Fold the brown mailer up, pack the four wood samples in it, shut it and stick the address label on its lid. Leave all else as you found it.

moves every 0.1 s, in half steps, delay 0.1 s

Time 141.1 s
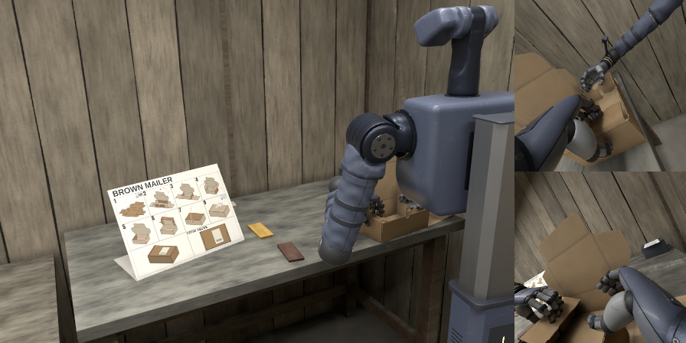C518 R637661646407524472466466588049t514514625i521578625m504579625r488579621l471581609e697644563 L597667619522596515421527445048t515481624i521420626m504417625r487420622l473419609e547646528

Rt493496499 L502516508492506511500t499506501r500499500l500498500
Rt494496499 L503516507492506511500t500503501m500505500r500505500l500504500
Rl505502500 L501514506492504511500t500492499i500504499m500501500r500505500
L498512505493502510500
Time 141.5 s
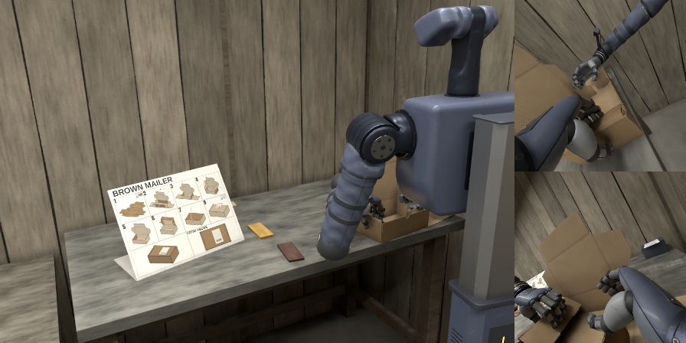C518 R637661646407524472466466588049t514515624i521578625m504579625r488579622l472581609e697644563 L597670619515598509416517448049t515485625i521421626m504422625r487423622l473421609e547645532

L497512504493500510500t500492499i500504500m500501500l500502500
Rl505501500 L497514504493500510500t500495499i500504500r500501500l500502500
L500516504494502507500t500496500i500504500m500502500r500502500
Rt494495499l505501499 L500518504494502507500t500496500i500504500m500502500r500501500l500502500
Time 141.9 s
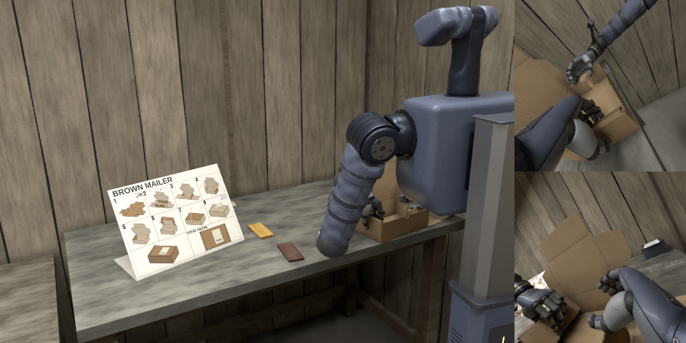C518 R637661646407523473466466588048t514515624i521578625m504579625r488579622l473581609e697644563 L596672619508600505415509448038t515477624i521425625m504422625r487426622l473425609e547644535

Rl505502499 L500520504494502507500t500495500i500504500m500503500r500501500l500502500
Rt495495499l505501499 L500520504496502506500t501493499i500504500m500503500r500501500l500503500
L502518504497502508500t501492498i499505499m500504499l500503500
Rt495494500r495499499 L502518504494502507500t501491498i499505499r500501500l500503500
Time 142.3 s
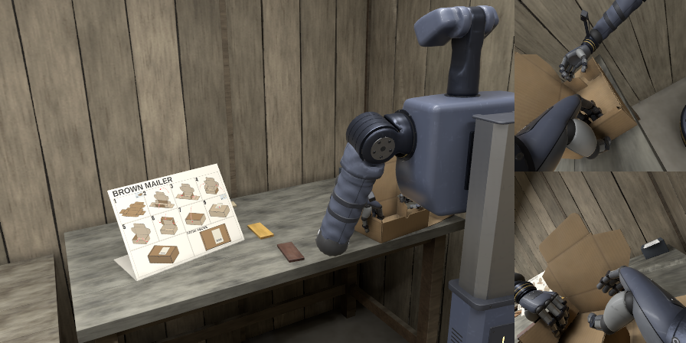C518 R637661646407523473466466588047t514516624i521578625m504579625r488579622l474582609e697644563 L596675618503600502414503449031t515474624i521429625m504426625r487427621l473428609e548644536

Rl504500500 Lt500493499m500502500
Rt495494500 Lt501490498i500504500m500502500r500502500
L499504503t501489498m500502500
Rl504499500 L496502502t501487497i500505499m500503500r500502500l500502500
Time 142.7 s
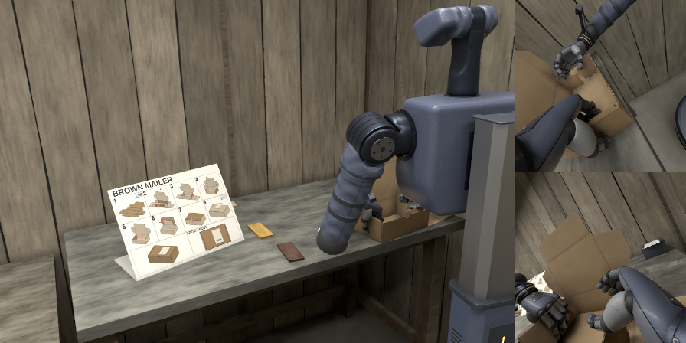C518 R637661646407523473466466588049t514515625i521578625m504579625r488579621l474582609e697644563 L596677618500600500414500450026t515471623i520433625m504429625r487429621l473430609e547644537

L496502502t501487496i500507498m500504499r500502500l500503500
L496500502t501487496i500509498
Rr495499500 L497500504t501487496i500510497m500504499r500502500l500502500
L500500504503500496500i500511497r500502500
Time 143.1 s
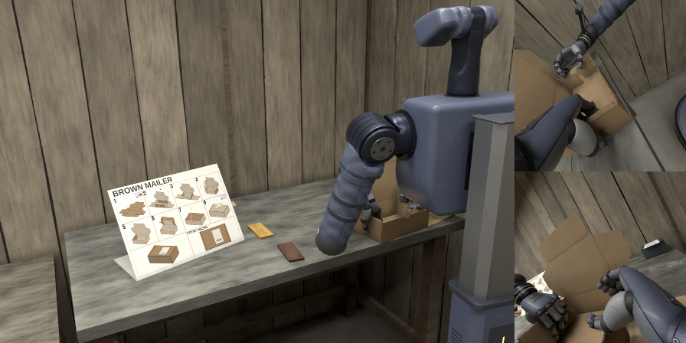C518 R637661646407523473466466588049t515515625i521578625m504579625r488579621l474582609e697644563 L595677617500600500414500450019t515466622i521433625m504432624r487431621l473433609e547644536

Rt496496499l504498499 L499502503507500488500t501487496i500512497m500504499r500502500
L496502502512502479500t501485496m500504499r500503499l500501500
L496502500513502476500t501484495i499512497m500504499
Rl504498500 L496502500512500474500t502483494i499513496m500505499l500502500
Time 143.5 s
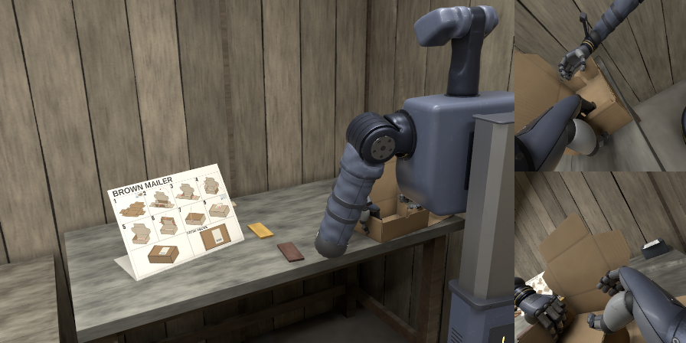C518 R637661646407523473466466588049t515515624i521578625m504579625r488579622l474581608e697644563 L594677617511599507414513451016t515465623i521434625m504434624r487434621l473434609e545645530

L496502502514500474500t502482493i499515495m500506498r500502500
L496502502514500478500t502481493i500515495m500506498l500501500
Rl504497501 L497502504507498488500t502480493i500515495m500506498r501503499l500502500
Rl503497501 Li500516495r501504499
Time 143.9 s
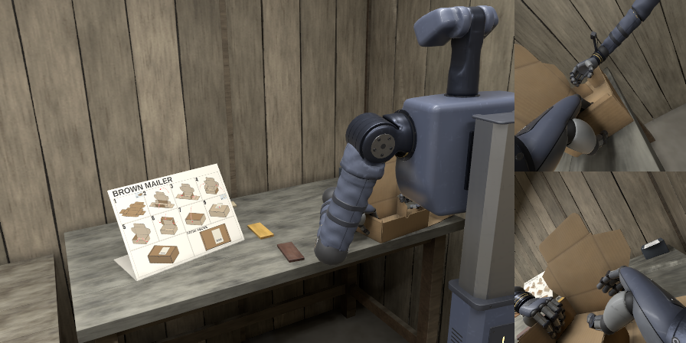C518 R637661646407523473466466587048t515515624i521578625m504579625r488579622l474581609e697644563 L594677617528595516418532453013t515463622i521436625m504435624r487434621l472433609e545646524

Rt495495499 Lt503479492m501506498
Rr494499500 Lt503478491i499516494
hold
Rt494495500
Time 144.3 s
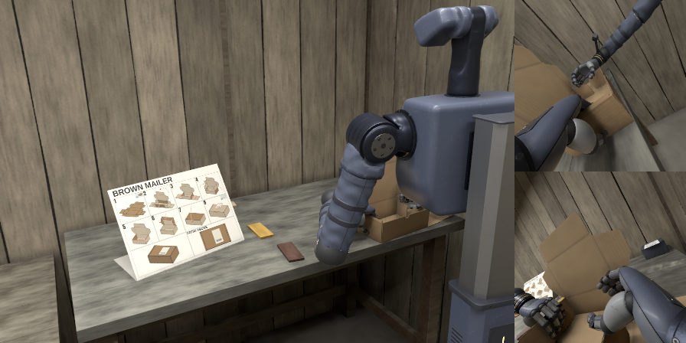C518 R637661646407523473466466587048t515515624i521578625m504579625r488579622l474581609e697644563 L594677617528595516418532453012t515463622i521437625m505436624r488435621l472434609e545645524

hold
hold
Rr495500499l503498499 L503504507493498512500i499516494m500506497l501504499
L506506508485500525500
L509508509481500531500
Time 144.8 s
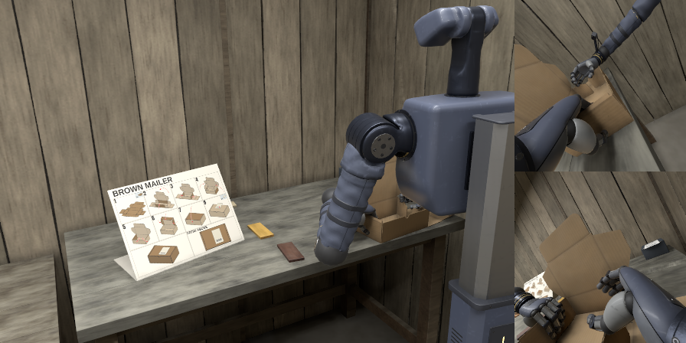C518 R637661646407523473466466587049t515514625i521578625m504579625r487579622l474581609e697644563 L594677617521597512416524452011t515463622i521437625m505436624r488436621l473435609e545645528

Rt495497499l504497500 L509512509480498533500
L509514509480498533500m500503499r500502500l499500500
L509516509481500531500e501484550
Rl504496500 L506516508487500519500i500510496m500501500e496486533
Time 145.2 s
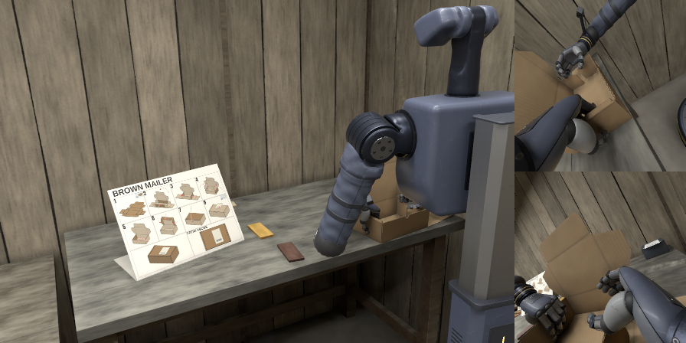C518 R637661646407523473466466587048t515516624i521578625m504579625r487579621l474582609e697644563 L594677617497600499414496450007t515463622i521442623m505440622r488438620l473437608e546642539

Lt502478491r500502500
Rt495496500 Lt502477490
Rr495499500 Li499508497
Rl503497501 Lr500502500
hold
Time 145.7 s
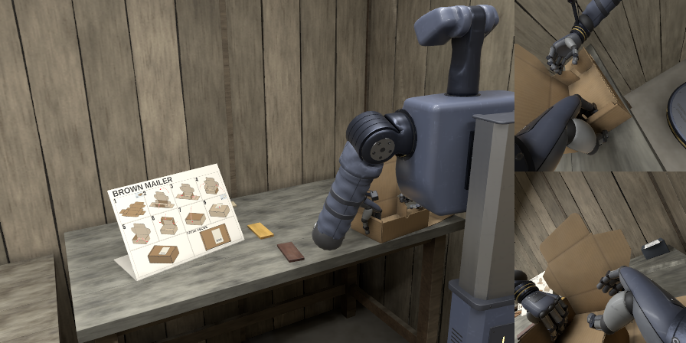C518 R637661646407523473466465587048t515515625i521578625m504579625r487580622l475581609e697644563 L594677617491600495414490450007t516463622i521442623m505440622r488441621l472437608e545642540

Lt501481493i499507498m500499501
L503514505501502497500t500489496i500503499m500497501r500499500
Rr496498499 L502514504502502495500t500493498i500500501m500497501l500499501
L502514504503500492500t499497499i500499501m500497501
L502512504503500492500t499498500i500499501m500497501
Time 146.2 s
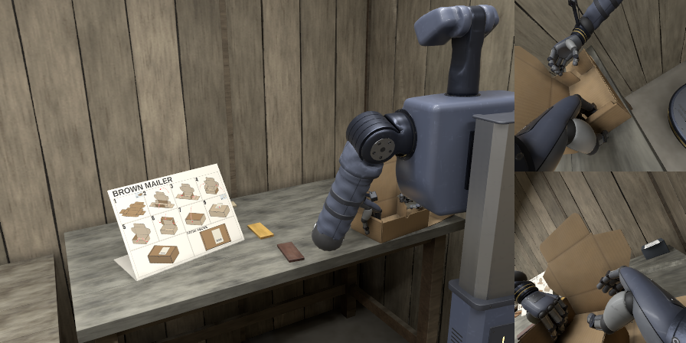C518 R637661646407523473466465587048t515515625i521578625m504579625r487579622l475581609e697644563 L594677617494600497414494450010t515464623i521440624m504437623r488440621l472436609e545642538

Rl502497499 Lt500499500i500499500l500501500
Rr495498500l502498499 Lt500499500i500498500r500499500
Lt500499500m500499501
Lt500498500i500500501m500500501
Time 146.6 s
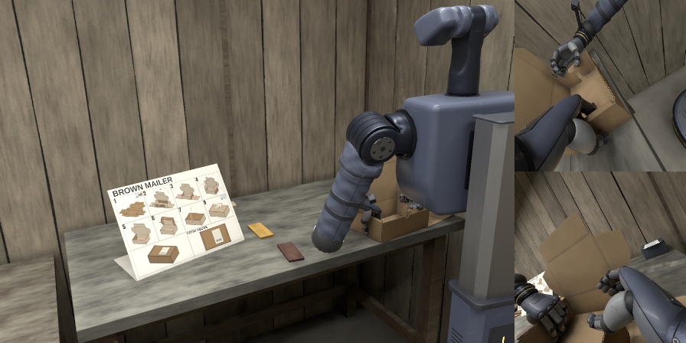C518 R637661646407523473466466587049t515515625i521578625m504579625r487579622l475580608e697644563 L595678617497600499413497450015t515467624i521438624m504435624r488439621l472437609e544642537

Lr499499500
Li500501500
Lm500501500
Rt496496499 L500506504i500502500
L500504504499500498500t501495499i500503500m500502500l500501500
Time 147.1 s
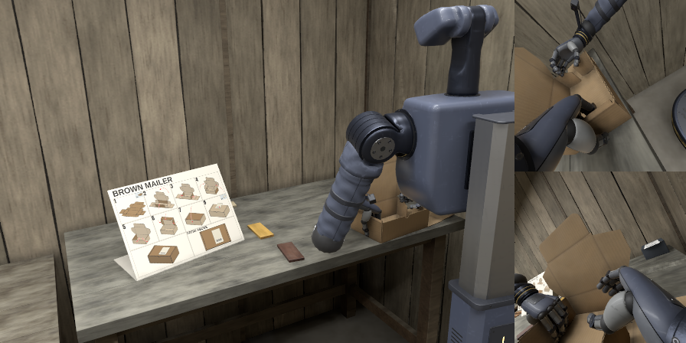C518 R637661646407523473466465587049t515515625i521578625m504579625r487579622l475580608e697644563 L595678617497600499413497450015t515466624i521437625m504435625r487438621l472437609e545642537

Rl502499501 L499502503506500489500t502485496i500508498m500504499r501501500
L496498502512500479500t503475490i499513495m500506497r501502500l500502500
L496496502514500474500t504471487i499515494m500507497r501503499
Rl501500500 L501494502516500473500i499516494m500506498r500503499l500502500
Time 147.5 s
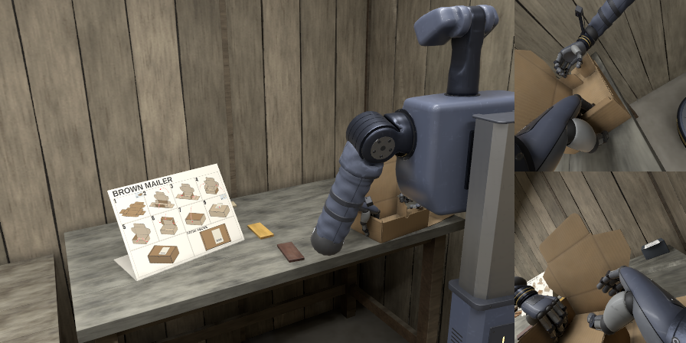C518 R637661646407523473466465587048t515515624i521578625m504579625r487579622l475580609e697644563 L594678617508600504414509450007t515462623i521441625m504439624r488439621l473438609e543643531

L503494505516500473500l500502499
Rr496498499 L501494506514498474500
L497498508512496479500i500513495m500503499
L496504506508496485500t503472487i500511495m500502499r500501500l500501500
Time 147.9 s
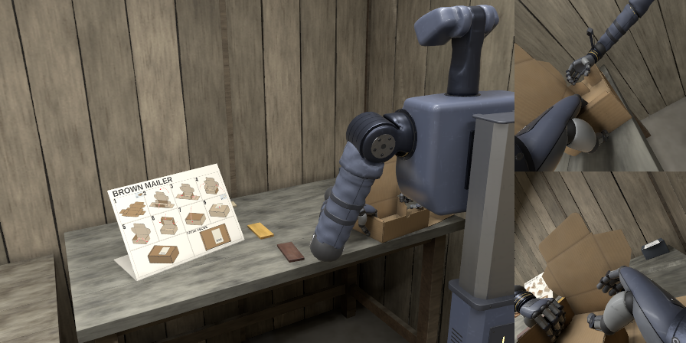C518 R637661646407523473466465587048t515515624i521578625m504579625r488579622l475580609e697644563 L595678617525596513416528453006t516464624i520443624m504442623r488441620l473438609e542644526

L496508506507496488500m500501500
L496512506506496489500
Rl501500500 L496518506505494487500i499510496r500501500l500502500
Rr496498499 L496524506507494486500
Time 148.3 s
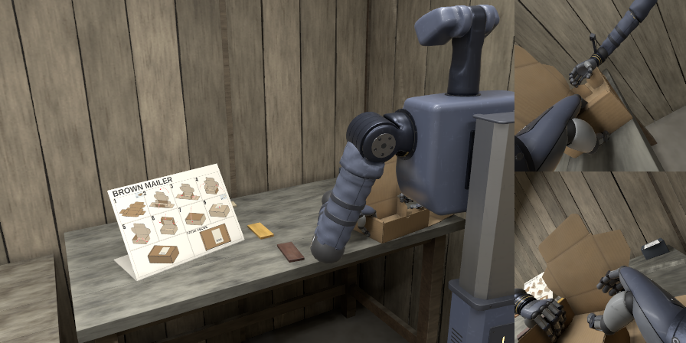C518 R637661646407523473466465587048t515515624i521578625m504579625r487579622l475581609e697644563 L595678617528595516417532455007t516465624i521444624m504442624r488442620l473435609e542644525

L495528504506494484500t503469486i499512495m500503498l500502500
Rr496497499l501500500 L495534504506494484500
Rt495496500 Lr500501500l500502500
L495534503504496485500
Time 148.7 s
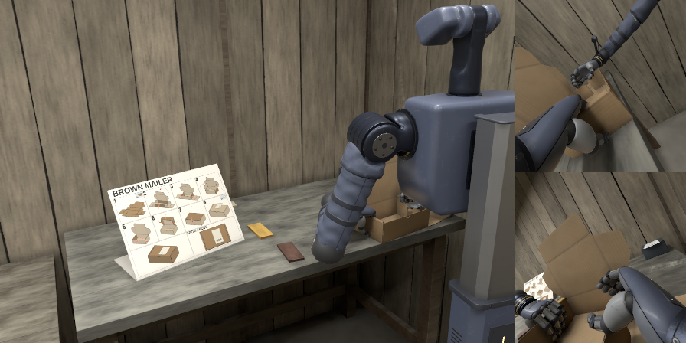C518 R637661645407523473466466587048t515515624i521578625m504579625r487580621l475582609e697643563 L595678617530594518418535455008t517466624i520444624m504443623r488442620l473432609e542644525

Rr496496500l501499499
Lr500501500l500502500
hold
hold
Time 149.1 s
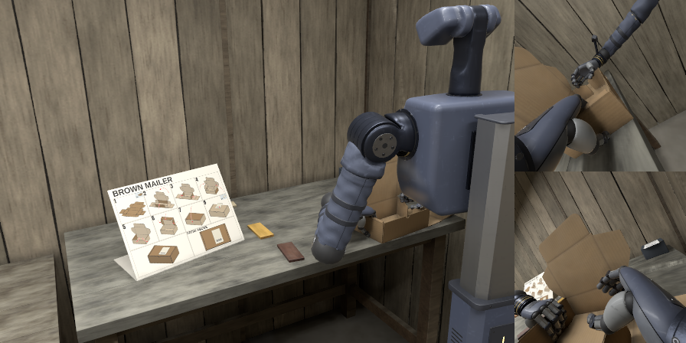C518 R637661645407523473466465587049t515515625i521578625m504579625r487579621l474582608e697644563 L595678617530594518418535455007t517466624i520444624m504443623r488443621l473431609e542644525

Rl502498500 Lt501474490i500508497m500501500l500502500
Rl502497501 L495536503t501478492i500506498m500499500
Lt500481494i500505499m500498501l500501500
Rr497496500 Lt500483495i500504499
Rt496498499 Lt500484496r500501500l500501500
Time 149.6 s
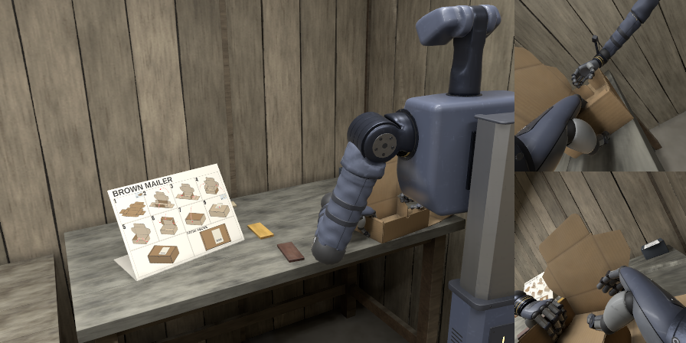C518 R637661645407523473466465587049t515515625i521578625m504579625r487580622l475582609e697644563 L595678617531593519418536455010t517467624i521441624m504441624r488442621l473429609e542644524

Lt500485496i500505499m500499500r500501500
L495536503t500485496i500505499l499501500
Rr497495499 Lt500486496i499505499
hold
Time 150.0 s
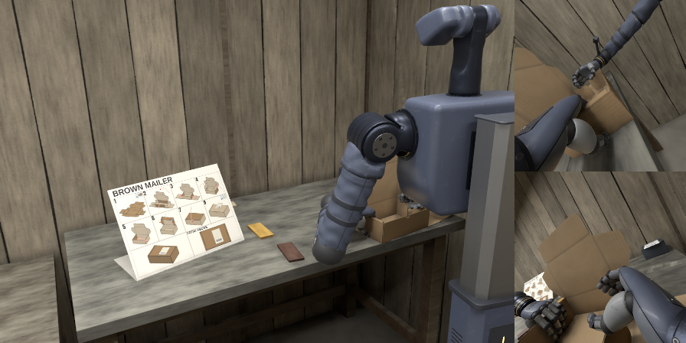C518 R637661645407523473466465587048t515516624i521578625m504579625r487579622l475582609e697644563 L595678617532593520419537455013t517467624i521440625m504440624r488441622l472428609e543644524

L495534503500498491500t500490498i500504499r500501500l500501500
Rt495496500 L495530504496498497500t500496500i501501500
L497524504495498503500t500501500i501499500m500499500r500499500l500499500
L497516504492500506500t500502500i500498500m500498500r500498500l500498500
Rt496498500 L500508504489500510500t500504500i500496500m500496500r500497500l500496500
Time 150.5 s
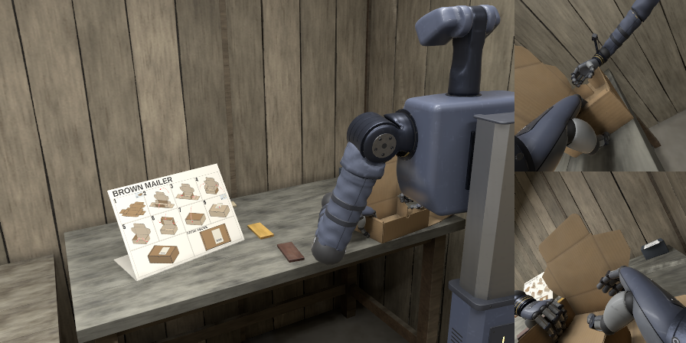C518 R637661646407523473466465587050t515514624i521578625m504579625r488579622l475581609e697644563 L595679617527595517418532453014t517468624i522439625m504439624r487439622l473427609e542644525

L502500504490498511500t500506500i500496500m500495500r500496500l500496500
L502494504491500513500t499506500i500495500r500492499
Rr496497500 L503492505488500517500t498506500i500495500m500495501r500491499
Rt497498500 L505492506486500522500i499496500m500496501r500494499l500502500
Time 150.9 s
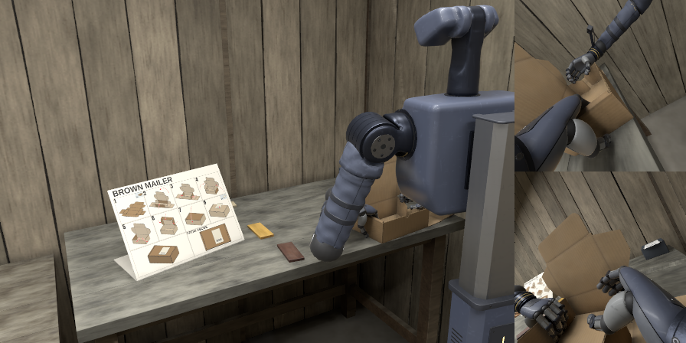C518 R637661646407523473466465587049t514515625i521578625m504579625r488578622l476580609e697644563 L594678617517598510415520451025t517473624i522433625m504433624r487432621l473422609e542643530

Rl501500501 L508492507487500524500i499497500m500497501r500498500l500504500
Rt497499499 L508494507488500521500m500498500l500504500
Rr495497499 L503498505493500512500
Rl500501500 Li500501500r500501500
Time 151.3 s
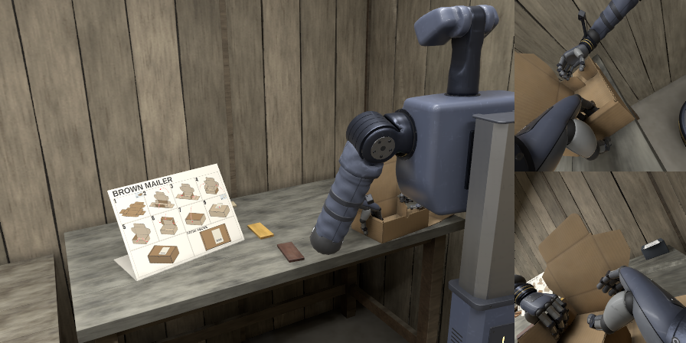C518 R637661646407523473466465587048t515516624i521578625m504579625r488579622l476580610e697644563 L595676618501600501413501450033t515476624i521428625m504428625r487428621l473426609e544642537

Rt497497500l500500499 L499502503498500501500m500501500
R497524499 Li500502500
Rl500501499
Li500502500m500502500
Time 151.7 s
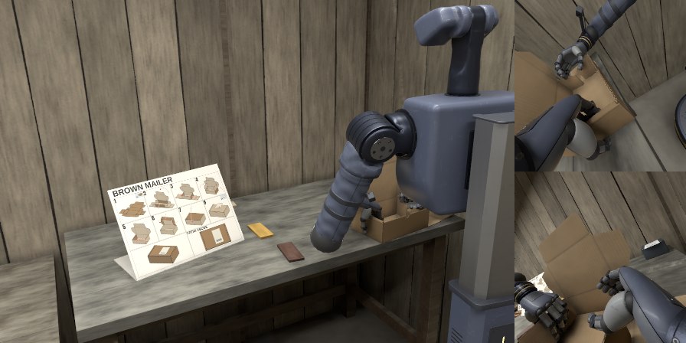C518 R637661646407523473466465587048t515516624i521578625m504579625r488579622l476580609e697644563 L595676618500600500413500450033t515476624i521428626m504428625r487429621l473427609e544642537

Li500502500
hold
Li500502499
L497504504
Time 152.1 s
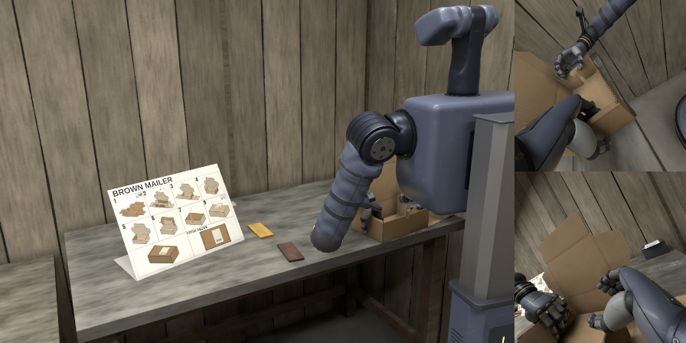C518 R637661646407523473466465587048t515516624i521578625m504579625r488579622l475581608e697644563 L595676618500600500413500450032t515476624i521429626m504429626r487429621l473427609e544642537

Rr495496499l499501501 Lm500501499
Rt498497499 Li501502500
hold
hold
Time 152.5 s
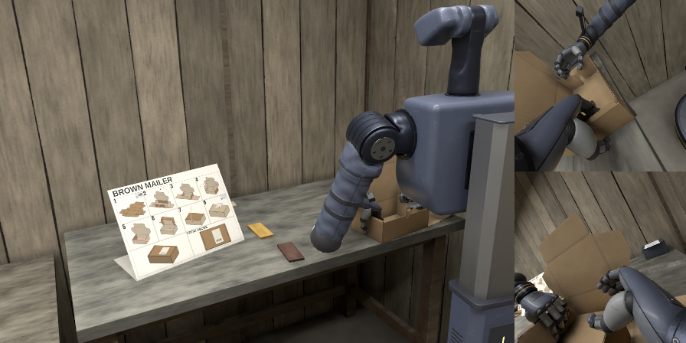C518 R637661646407523473466465587048t515516624i521578625m504579625r488579621l475581609e697644563 L595676618500600500413500450032t515476624i521430625m504430625r487429621l473427609e544642537

Rt497496500r495496499l499502500
L500502504t500503501i500498500m500497501r500497500l500498500
L503502505i499498500
Lt500502500m500498500
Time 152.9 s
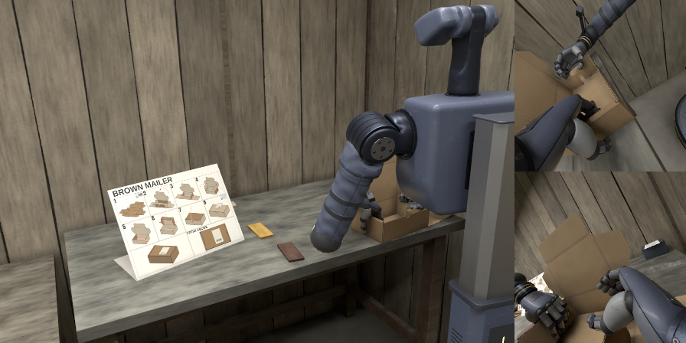C518 R637661646407523473466465587049t515515624i521578625m504579625r487579621l475581609e697644563 L595676618500600500413500450036t515479625i521428625m504427626r487427621l473425609e544642537

Rl498502499 L503504505i499499500
hold
L501504506
hold
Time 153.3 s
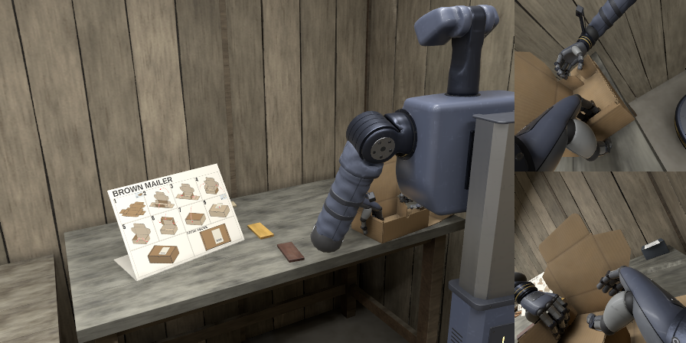C518 R637661646407523473466465587049t515515624i521578625m504579625r487579621l475581608e697644563 L596676618500600500413500450037t515479624i521427625m504427625r487426621l473425609e544642538

Rt496498500 L503504505
L503506505i501500499
Rl498501501
L501506506
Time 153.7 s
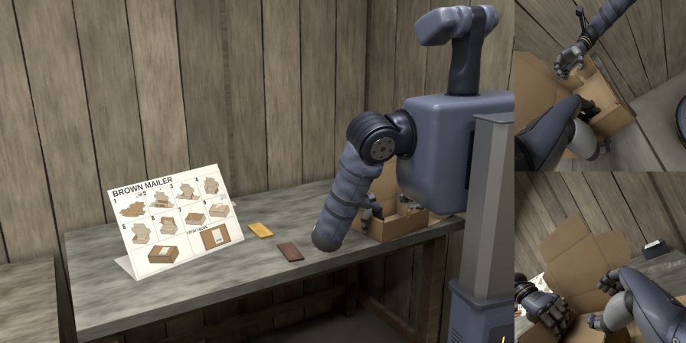C518 R637661646407523473466465587049t515515624i521578625m504579625r487579621l475581608e697644563 L596676618500600500413500450037t515479624i521427625m504427625r487426621l473425609e544642538

Rr496496500 L501506506
Rl497502500 L501506506i500500501
Rt497499500
L499504503t500496500i500503500r500504500l500506500
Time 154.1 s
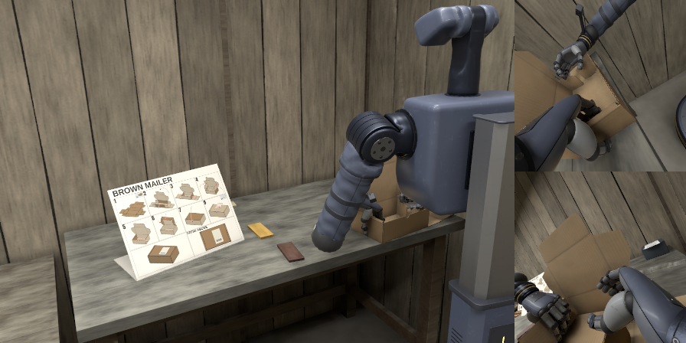C518 R637661646407523473466465587049t515515624i521578625m504579625r487579622l474581609e697644563 L596677619500600500413500450037t515479624i521426625m504427625r487426621l473425609e545642538

Rr496495499l497502501 L496502500i500505500
L493502499t500496500i499500500r500504500l500506500
Rl497501500 L492500502t500497500i500499500r500504500l500505500
Rl496502500 L495500503t500497500i500499500r500504500l500505500
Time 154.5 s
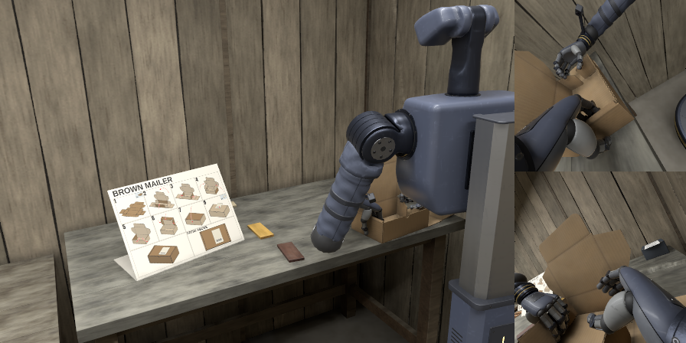C518 R637661646406523473466465587048t515515625i521578625m504579625r487579622l474581610e697644563 L595677618500600500413500450032t515475624i521427625m504427625r487430622l472432609e544642537

Lt500497500r500499500l500504500
L497502504504500494500t500497500r500499500l500504500
Rl496501500 L495502503509500482500t500497500l500500501
L494504501512500474500t500497500l500499500
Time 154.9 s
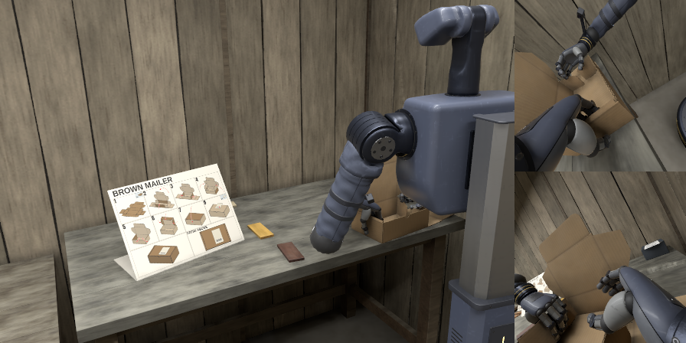C518 R637661646406523473466465587048t515515625i521578625m504579625r487579622l473582610e697644563 L595676618506600504413507451029t516471624i521427626m504427625r487430622l472435609e543643534

Rl497501499 L491504500515498471500t499497500
L492506502516498473500t499497500
L494506501516500473500t500497500
L494504501512500479500t500497500l501501500
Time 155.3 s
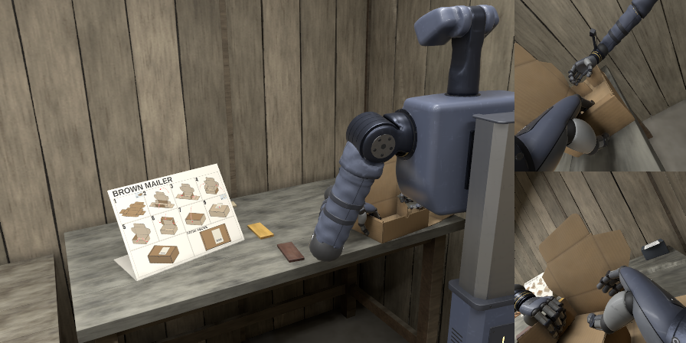C518 R637661646406523473466465587048t515515625i521578625m504579625r487578621l471582608e697644563 L594677617527595516418531453026t515468624i521427626m504427625r487430622l472432609e542644526

Rt497498499 Lt501491497i500506499m500503499r500502499l501498500
Rl499500501 L498502505501498497500t502480492i499513497m500506498r500503499
Rr496496500 Lt504472487i499517496m500508498r500504499l500502500
L503502505495500504500t503474488i499513497
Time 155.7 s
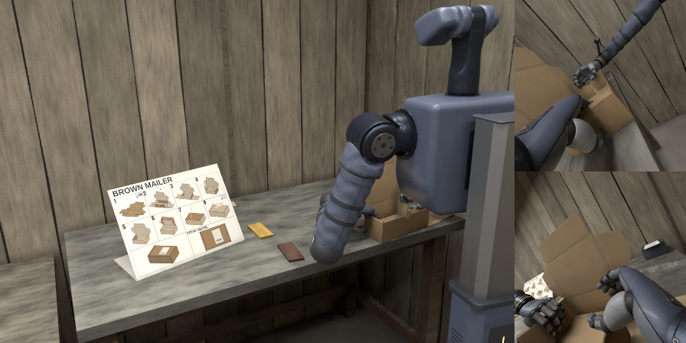C518 R637661646407523473466465587047t515516624i521578625m504579625r487579621l472582609e697644563 L594677617531593518419536454014t515463623i521435624m504433623r487432621l473429609e542644524

Rt497497500 L505502506490500516500t503474488m500505499r500503500
Rl500499500 L506504508486498522500t503474489l500504499
Rt498496500 L509506509485498525500t503475489i500508498m500503500r500502500l500504499
Rr496496499 L511506508483500526500i500509497m500503500r500502500l500503500
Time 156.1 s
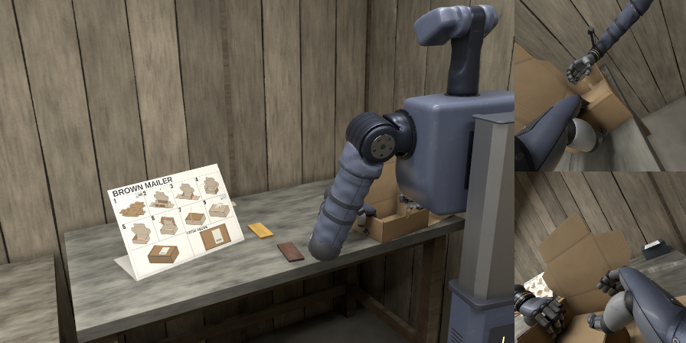C518 R637661646407523473466465587048t515515624i521578625m504579625r487579622l472582609e697644563 L593678617515598509415518451007t516459622i520437624m504436623r487435621l472434609e541643529

R500524500493498499500t498497500 L511508510483500526500i500510497m500504499r500502500
Rl501499500 L511510510483500526500t502476489i500511497m500504499r501502500
L511512510484500527500i500509498r501502500l500502500
L511512508488500521500t502476488r500502500
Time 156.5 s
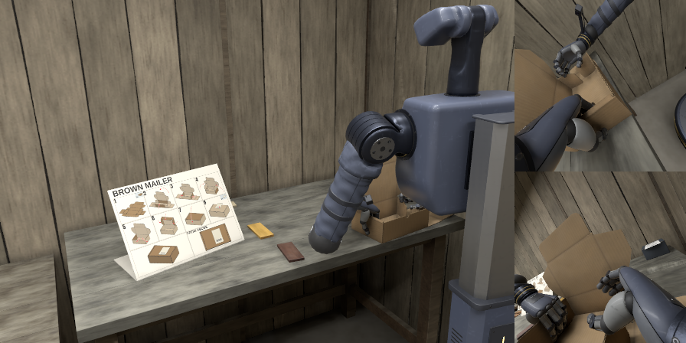C518 R637661646407523473466465587049t515515624i521578625m504579625r487579622l471582609e697644563 L593678617496600498413495450004t516459622i521440623m504439623r488438621l472435609e543641538

Rt498498500 L508512507493500510500t502475488r500502500
Rl502498500 Lr500502500
L507512506498500501500r500502499
Li500506498r500501500
Rl503497501
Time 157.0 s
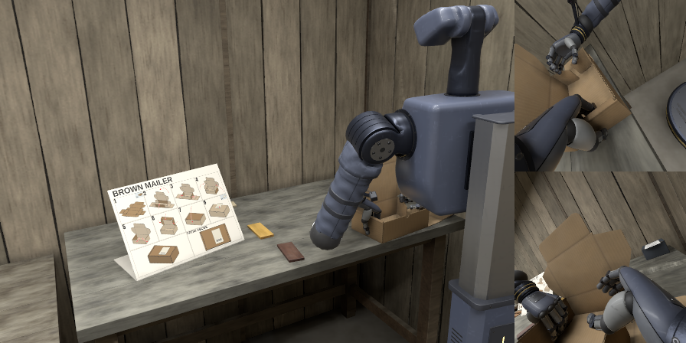C518 R637661646407523473466465587049t515515625i521578625m504579625r487579622l472582609e697644564 L594678617492600495414490450004t516459623i521440623m504439622r488440621l472436609e544641540

hold
L505512506499500498500t501482492i500502499m500499500r500499500l500499500
Rl503497500 L505512506500500496500t500488496i500499501m500498501
L505510506504500494500t499492497i500497501m500497501
Rl504497500 L504510505504500494500t498495498i500497501
Rt497499499r496495499l504496500 L504510505502500495500t498496499m500497502
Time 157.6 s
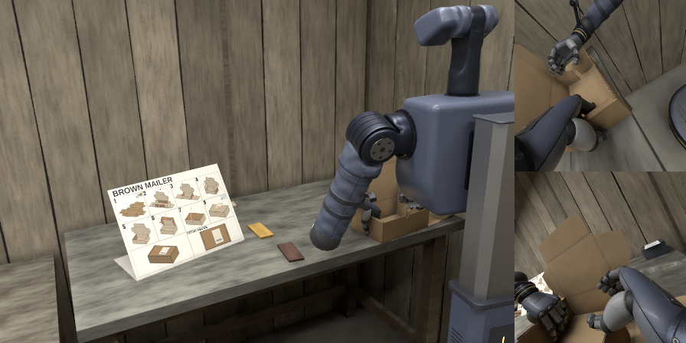C518 R637661646407523473466465587049t515515625i521578625m504579625r487579622l472582609e697644563 L594678617495600498414495450008t516460623i521437624m504437623r488438621l473436609e543642538

Lt500497499m500497501
Rl504496500 Lt501497499
Lt501498499i500499500m500498500
Rl504496500
